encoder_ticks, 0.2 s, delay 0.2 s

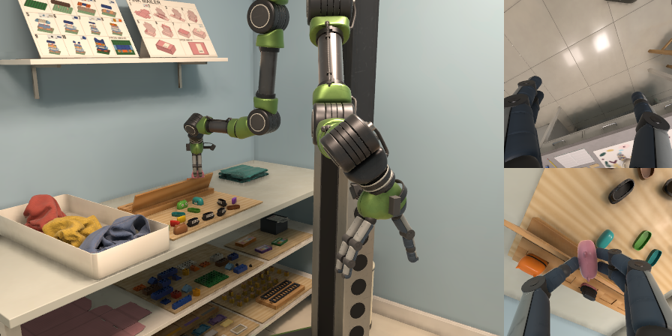R joints 53 -2 93 -32 -69 -122, 284 -569 140, 0 4 -100, 26 97 4, 20, tips 0 -19 144, 12 18 147, -12 18 147. L joints 65 32 67 -39 -113 -76, 254 740 270, 0 0 -100, -100 0 0, 126, tips 0 75 145, 12 -74 147, -12 -74 147. Torso joints 815. Base. Camera 732 1392 632, -33 -92 -23, -94 34 -1
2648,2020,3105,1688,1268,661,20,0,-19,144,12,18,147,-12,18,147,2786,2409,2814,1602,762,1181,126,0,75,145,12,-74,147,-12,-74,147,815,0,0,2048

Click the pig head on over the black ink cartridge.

2610,2145,2947,1864,1435,315,6,0,10,130,12,-6,136,-12,-7,136,2787,2408,2815,1602,762,1180,126,0,75,145,12,-74,147,-12,-74,147,815,0,0,2048
